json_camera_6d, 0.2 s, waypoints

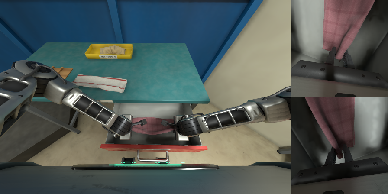R 167 179 553, 0 34 94, 1 -94 34, 23. L -91 175 555, 0 34 94, -1 94 -34, 24. Base. Head 0 55. Camera 1298, 0 -57 -82
{"right": {"position": [0.167, 0.179, 0.553], "rotation": [-1.000, -0.006, 0.007, 0.008, -0.942, 0.335], "gripper": 0.023}, "left": {"position": [-0.091, 0.175, 0.555], "rotation": [1.000, 0.005, -0.002, -0.006, 0.941, -0.339], "gripper": 0.024}, "base": [0.000, 0.000, 0.000], "head": [-0.002, 0.960]}

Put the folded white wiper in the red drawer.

{"right": {"position": [0.167, 0.185, 0.548], "rotation": [-1.000, -0.006, 0.007, 0.008, -0.916, 0.401], "gripper": 0.029}, "left": {"position": [-0.091, 0.183, 0.550], "rotation": [1.000, 0.005, -0.003, -0.006, 0.917, -0.399], "gripper": 0.031}, "base": [0.001, 0.000, 0.000], "head": [-0.002, 0.959]}
